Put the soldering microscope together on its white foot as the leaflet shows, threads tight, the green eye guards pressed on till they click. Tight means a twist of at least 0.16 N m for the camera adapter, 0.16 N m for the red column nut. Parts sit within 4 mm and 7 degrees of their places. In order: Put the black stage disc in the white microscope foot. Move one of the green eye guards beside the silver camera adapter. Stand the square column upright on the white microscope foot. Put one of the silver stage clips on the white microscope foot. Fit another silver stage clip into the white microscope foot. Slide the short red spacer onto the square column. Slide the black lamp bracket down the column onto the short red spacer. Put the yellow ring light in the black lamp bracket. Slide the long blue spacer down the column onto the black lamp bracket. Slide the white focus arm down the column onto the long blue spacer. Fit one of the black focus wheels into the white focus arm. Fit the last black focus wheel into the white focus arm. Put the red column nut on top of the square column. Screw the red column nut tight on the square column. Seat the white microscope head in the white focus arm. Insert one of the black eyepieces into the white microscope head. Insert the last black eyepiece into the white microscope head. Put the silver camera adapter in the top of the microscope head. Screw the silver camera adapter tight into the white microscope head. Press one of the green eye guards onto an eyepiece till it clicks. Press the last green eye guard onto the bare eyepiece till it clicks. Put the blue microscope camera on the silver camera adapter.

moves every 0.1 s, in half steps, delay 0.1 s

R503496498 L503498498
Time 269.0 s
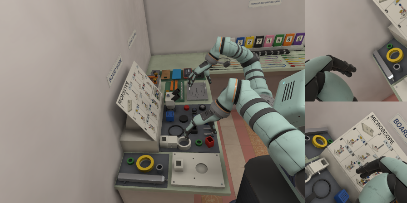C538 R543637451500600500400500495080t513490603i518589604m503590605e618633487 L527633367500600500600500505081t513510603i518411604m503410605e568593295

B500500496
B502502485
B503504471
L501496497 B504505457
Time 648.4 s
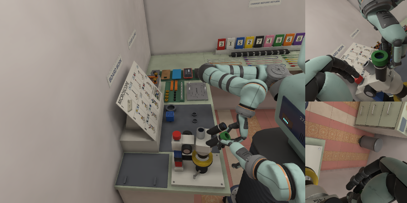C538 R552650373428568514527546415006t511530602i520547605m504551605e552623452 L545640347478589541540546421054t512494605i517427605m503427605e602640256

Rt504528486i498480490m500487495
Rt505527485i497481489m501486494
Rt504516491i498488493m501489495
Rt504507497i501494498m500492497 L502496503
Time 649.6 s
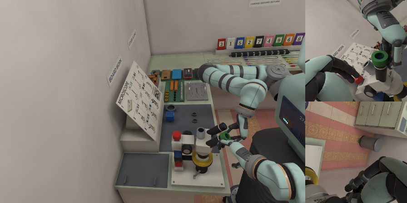C538 R552650373428568514527546415002t511532604i519543606m504551606e552623452 L545640347478589541540546421054t512494605i517427605m503427605e602640256

R504500500t501502501
R507502500
R510502501t501504500i499499499
R512504500t502510496i498490496m500494497
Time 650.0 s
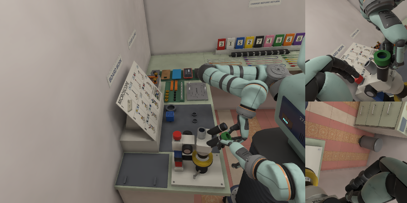C538 R553651373428568514527546415000t512534605i518543606m504551606e552623452 L545640347478589541540546421054t512494605i517427605m503427605e602640256

R513506499t504522489i497482491m500490495
R515506498t503520490i498484493
R518508499t502510495i500490496m500497499
R518510499t502499500i500499500m500502501
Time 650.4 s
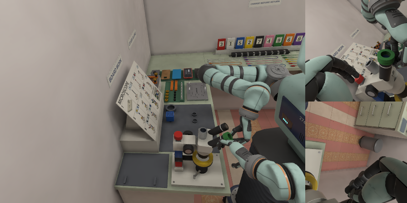C538 R555653373428568514527546415000t511539602i518539604m504545603e551623451 L545640347478589541540546421054t512494605i517427605m503427605e602640256

R513506499t502497501i500502501
Ri499503501
Rt501499500
hold
R504498502
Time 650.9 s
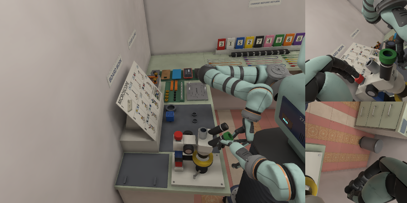C538 R557654372428568514527546415000t510536603i519539604m504547604e551623449 L545640347478589541540546421054t512494605i517427605m503427605e602640256

R515506514498504497500t502495501i501506502m500504501
R530518527495506491500t501482503i502518504m500514502
R528514539491512485500t502472502i501530502m500522501
R516502551489516478500t501475500i500527500m500520500
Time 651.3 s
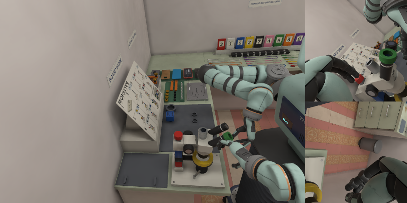C538 R562658377433573515525541412021t511523605i520554608m504559606e552624454 L545640347478589541540547421054t512494605i517427605m503427605e602640256

R507492559487520475500t501484499i499519498e513518573
R502486562486522473500i499509498
R499484561486520473500i499503499
R499484561486520473500t501500500i498500499
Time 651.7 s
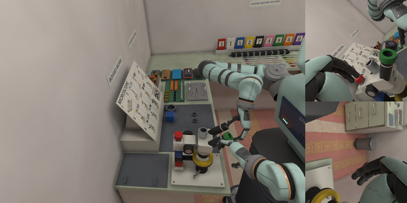C538 R563656390451586515518527405051t512507604i519572606m504571605e556627472 L545640347478589541540546421054t512494605i517427605m503427605e602640256

R502486562486522473500
R500488563485522471500
R493500562485522471500e554532579
R484518563486520473500e559546576
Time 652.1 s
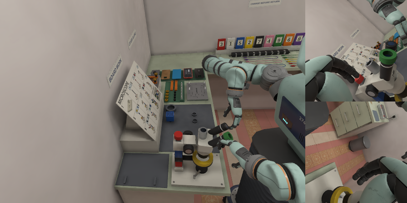C538 R563655403473596511506513401051t513508604i517571605m504571605e567631490 L545640347478589541540547421054t512494605i517427605m503427605e602640256

R473546556489518478500
R462574546493514484500
R457586537495510487500
R456590531494508490500
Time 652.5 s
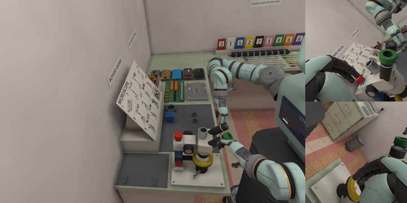C538 R555670414488599506497505400051t513508604i517571605m504571605e579644501 L545640347478589541540546421054t512494605i517427605m503427605e602640256

R456592531495508491500
R457592530496508493500e530568503
R457590530496508493500e526566496
R457590530497508490500
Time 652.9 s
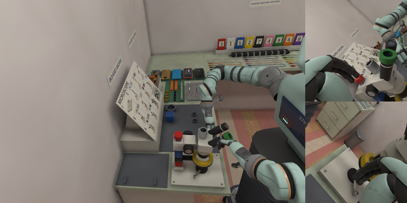C538 R545690420495600502491501400051t513508604i517571605m504571605e586659503 L545640347478589541540546421054t512494605i517427605m503427605e602640256

R462584525498506492500
R471576517498504497500
R485562509499504498500
R497548502500502500500
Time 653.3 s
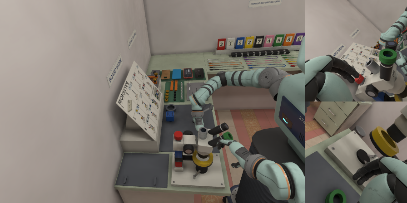C538 R539708425501600500487500401051t513508604i517571605m504571605e589668501 L545640347478589541540546421054t512494605i517427605m503427605e602640256

R502526499
hold
R502498499
hold
hold
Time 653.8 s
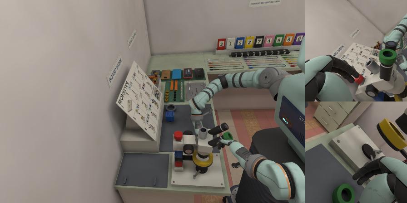C538 R539712425500600500487500401051t513508604i517571605m504571605e590670500 L545640347478589541540546421054t512494605i517427605m503427605e602640256

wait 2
R500494500
hold
R502496499
hold
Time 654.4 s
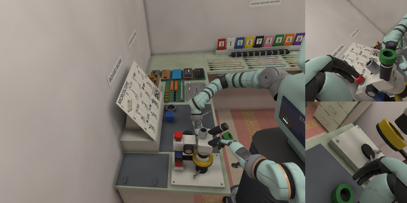C538 R539711424500600500487500401051t513508604i517571605m504571605e590670500 L545640347478589541540546421054t512494605i517427605m503427605e602640256

hold
R503510501t500506500i500496500m500495500
R503522501i500495500
R503522501m500495500
R502518499t500505500i500495500m500495500
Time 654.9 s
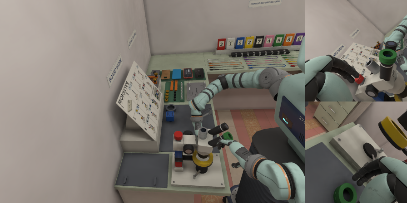C538 R539715424500600500487500401043t513512604i517568605m504567605e590672499 L545640347478589541540546421054t512494605i517427605m503427605e602640256

R502508499i500495500m500495500
Rt500504500i500495500m500495500
Rt500503500i500495500m500495500
R503498501t500499500i500495500m500499500
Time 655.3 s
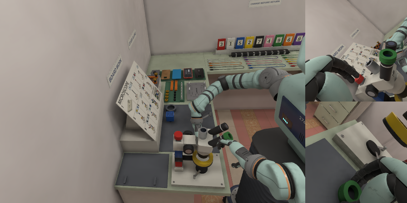C538 R539717424500600500487500401034t513516604i517562605m504562606e591673499 L545640347478589541540546421054t512494605i517427605m503427605e602640256

Ri500495500
Rt500504499i500498499m500498499
R502480499500498500500t501512499i500496499m500496499
R503452498
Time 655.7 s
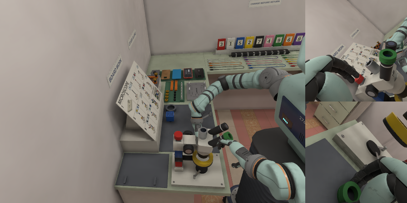C538 R539716424500600500487500401033t513515604i517559605m504561605e590672499 L545640347478589541540546421054t512494605i517427605m503427605e602640256

R507424491503492505500t500509499
R513404483510482513500t500510498i500494499m500496499e466454502
R520394474515478517500t500511497i500492498m500495498
R520392472516476519500t501513497i500491498
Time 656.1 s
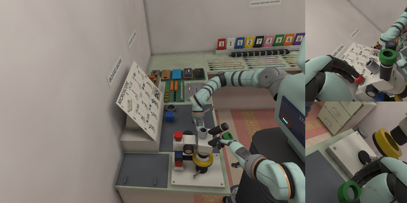C538 R540699422493600505496505400031t513517604i518560605m504561605e584662500 L545640347478589541540546421054t512494605i517427605m503427605e602640256

R520392472515474517500t501515497i500490498m500494499
R521392473515476517500t501517496i500490497m500494498
R520392474515476517500
R520394474515476517500
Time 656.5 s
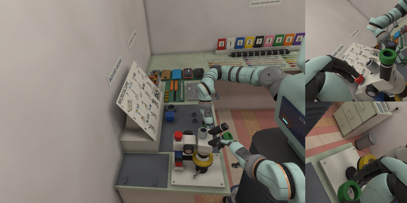C538 R544676416478596514513517402030t513517604i518559605m503560605e573645496 L545640347478589541540546421054t512494605i517427605m503427605e602640256

R521394473516474519500
R521394473516474519500e463422457
R520392474515476517500e469424456
R521394476515476517500
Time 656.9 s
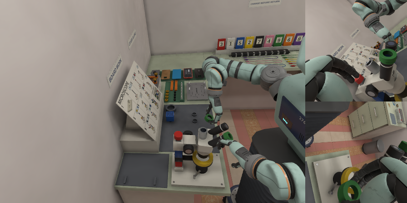C538 R547652410461590520528532409030t513517604i518559605m503560605e566627488 L545640347478589541540546421054t512494605i517427605m503427605e603640256

R525404471516474519500t501514497i499491498m501496499
R529420462516474519500t501512498i499493499
R535450449516474519500
R545488436516474519500t501514497i499491498m500495499
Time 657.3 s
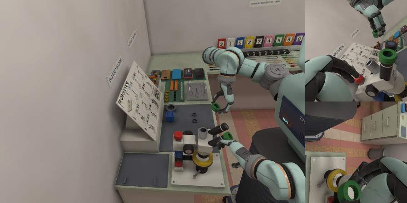C538 R552633403445581521539547421030t513517604i518560605m504560605e562610475 L545640347478589541540546421054t512494605i517427605m503427605e603640256

R550518428516474519500t502516497i499490498
R550536428513476518500t502517496i499489497m500494498e469496409
R534542445508480514500
R507538473505488509500t501516496
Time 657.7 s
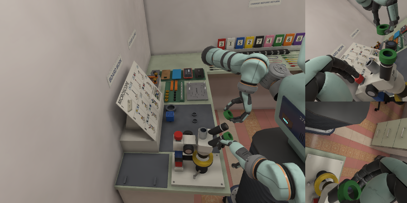C538 R562638387431570518545561435030t513517604i517560605m503560605e556608457 L545640347478589541540546421054t512494605i517427605m503427605e602640256

R492524495
R494510506
hold
hold
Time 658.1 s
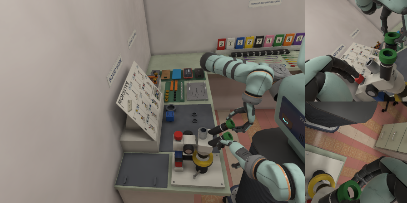C538 R561643385429568517546563438030t513517604i517560605m503560605e555610456 L545640347478589541540546421054t512494605i517427605m503427605e602640256

hold
R500498500
R496500500502502499500
R495502503
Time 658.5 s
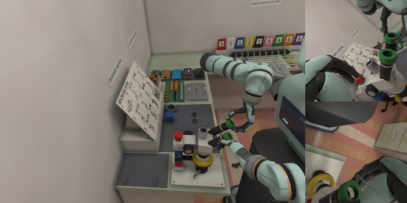C538 R560643385429568517546563438030t513517604i517560605m503560605e555611456 L545640347478589541540546421054t512494605i517427605m503427605e602640256

R496504505
R498504504
R498502504
R498502504
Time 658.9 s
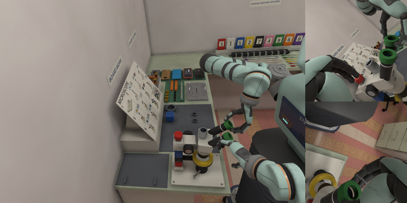C538 R559644385429568518545564438030t513517604i517560605m503560605e555612456 L545640347478589541540546421054t512494605i517427605m503427605e602640256

R498502504
Rt500514497i500491498m501496499
R501498502t499511498i500493499
hold
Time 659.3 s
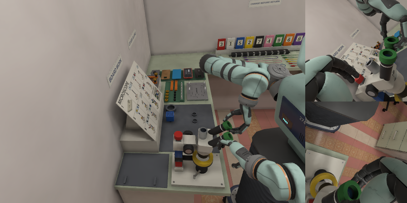C538 R558645385430568518546564438030t513517604i517560605m504560605e554613457 L545640347478589541540546421054t512494605i517427605m503427605e602640256

hold
Rm500496499
hold
R502498503
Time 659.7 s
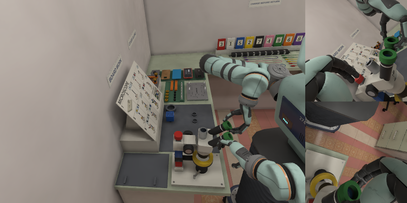C538 R558645385429568518545564438030t513517604i518560605m504560605e554613457 L545640347478589541540546421054t512494605i517427605m503427605e602640256

hold
hold
R500500504500498500500t501514497i500491498m500495499
R500500507500496500500t502523494i499485496m500492498
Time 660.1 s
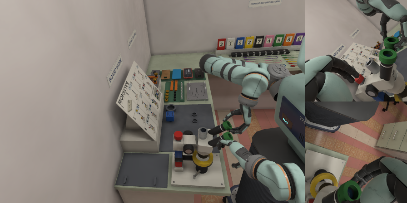C538 R558645385429568518546564438030t512517604i518560605m504560605e554613457 L545640347478589541540546421054t512494605i517427605m503427605e602640256

R498500508500492500500t503527491i499483494m500491497
R496502512500490500500t504530489i499480493m500489496
R492504514500490500500t504533487i500478492m501488496
R490504515500490500500t504534486i500477492
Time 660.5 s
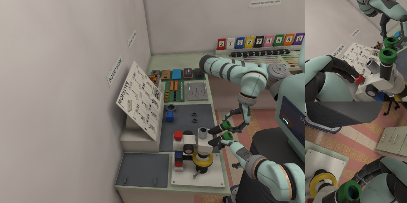C538 R558645387428568514549564441028t512518604i517559605m503559605e554615459 L545640347478589541540547421054t512494605i517427605m503427605e602640256

R490506511
R490508506
R489510504
R486512504
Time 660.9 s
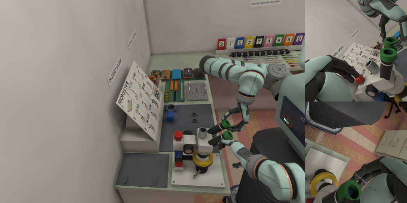C538 R557646388428568511551564443028t512518604i519559605m504559605e554617461 L546640347478589541540547421054t512494605i517427605m503427605e602640256

R484512505
R484512505
R481514504
R480514505502498499500
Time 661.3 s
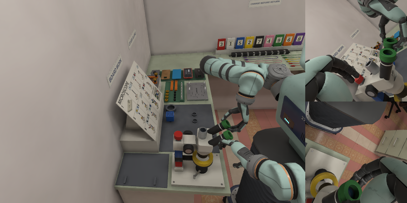C538 R557646388428568511551564442028t512517604i519558605m504559604e554618461 L546640347478588541539547421054t512494605i517427605m503427605e602640256

R480514505
R480516505
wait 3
R477516504
hold
hold
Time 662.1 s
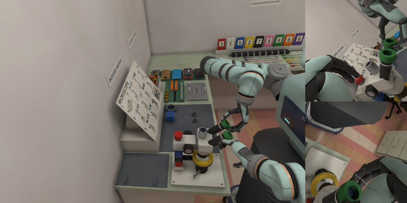C538 R557646388427568511552564443028t512517604i519557604m504558604e554618461 L546640347478588541539547421054t512494605i517427605m503427605e602640256

hold
R481512504t503528491i498485495m500492497
R484510505t501510498i499495499m500497499
R488506503t500499500i500501500m500501500
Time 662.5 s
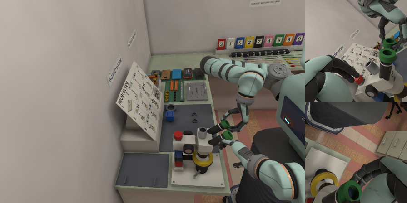C538 R557646388428568511552564443029t512516604i519557604m504558604e554618461 L546640347478588541539547421054t512494605i517427605m503427605e602640256

R492504502t500499500
R495500503t500499500i501502500m500502500
R504496502t500499500i500502500m500502500e498504501
Rt500496500i500505500m500506500e499502498
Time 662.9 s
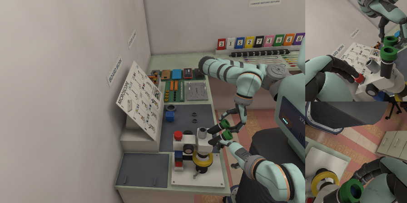C538 R556647388428569511552564443035t512513604i520561605m504560604e554618461 L544640347479589541540546421054t512494605i517427605m503427605e602640256

R513490502t501493500i499510500m500510500
R526474505497502499500t501495501i498509501m500508501
R536460513495504496500t501498501i498505501
R528456546489510490500
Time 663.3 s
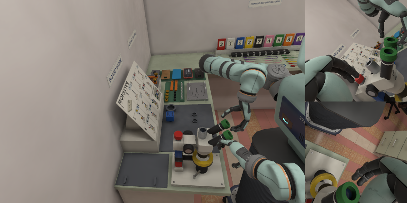C538 R561642389429569511552562442050t512508605i518570605m504569605e556612462 L545640347478589541540547421054t512494605i517427605m503427605e602640256

R512460579481516483500t500501500e532512597
R496476584479520480500
R483492569478520478500
R472508542478520478500
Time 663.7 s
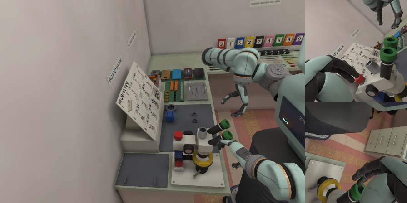C538 R561637404441580508551545426049t513509605i518570606m504570605e563617482 L545640347478589541540546421054t512494605i517427605m503427605e602640256

R463522520479522480500
R459528510479522480500
R457530509476520479500
R458530511476520479500
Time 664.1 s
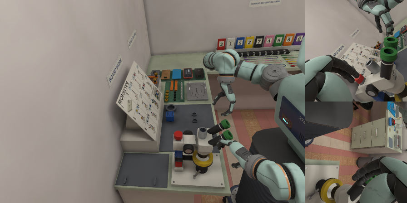C538 R552643407455589501543523413048t512509605i518570606m504570605e567630490 L545640347478589541540546421054t512494605i517427605m503427605e602640256

R459530513477520481500
R461530512477520481500
R459530510477520481500
R459530510479520480500e515558505
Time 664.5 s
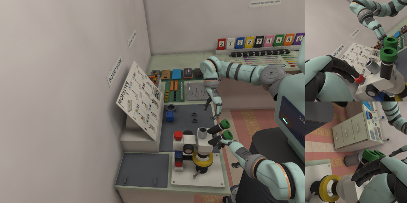C538 R543650410469595490531500405048t512509605i518570606m504570605e571642494 L545640347478589541540546421054t512494605i517427605m503427605e602640256

R458532511479520480500
R458532511477520481500
R461530512477520481500
R461530512477520481500
